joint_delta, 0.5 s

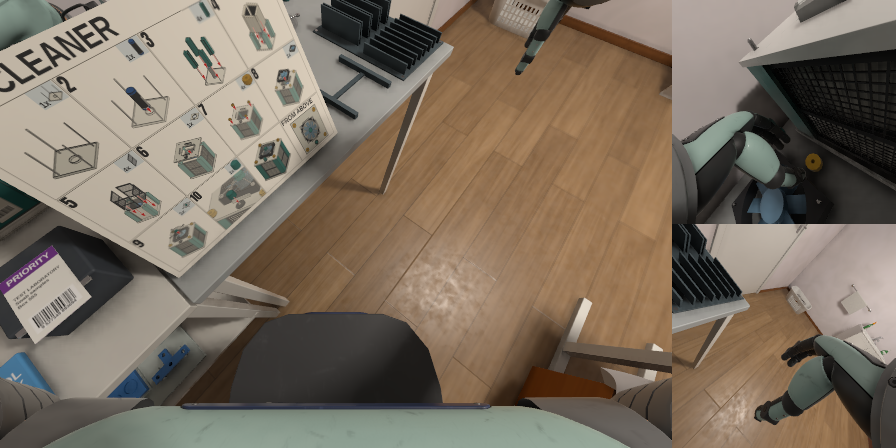R joints 86 72 -48 98 100 -120 112, 620 -322 151, -4 0 -100, 84 -54 -3, 69, tips 12 -2 104, 18 80 105, 3 80 105. L joints 85 80 -69 77 89 -64 78, 687 432 70, 10 -17 -98, -86 -51 0, 38, tips 13 -14 104, 18 -64 105, 3 -65 105. Torso joints 131. Base. Head 0 52. Camera 210 0 405, 37 0 -93, 0 -100 0

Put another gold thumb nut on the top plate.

R500500500499500500500501t500500500i500501500m500501500 L493493498498489509504501t501500500i500500500m500499500 B500500500 E500499
